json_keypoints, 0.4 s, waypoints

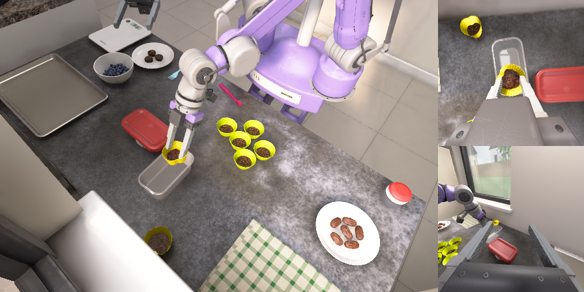R 407 -291 1053, 81 58 -12, 57 -82 -6, 80. L 537 -7 866, 37 0 -93, 2 -100 0, 39. Camera 809 326 1480, -48 -34 -81, -65 76 7
{"right": {"points": [309.8, -359.8, 1067.8, 377.9, -249.7, 1056.5, 435.4, -331.3, 1050.2]}, "left": {"points": [492.7, -7.1, 977.4, 537.9, -35.9, 866.2, 537.0, 22.7, 866.1]}}

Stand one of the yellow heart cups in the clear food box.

{"right": {"points": [309.8, -359.8, 1067.7, 377.9, -249.7, 1056.4, 435.4, -331.3, 1050.1]}, "left": {"points": [492.8, -7.0, 937.5, 538.0, -37.8, 826.2, 537.0, 24.6, 826.0]}}
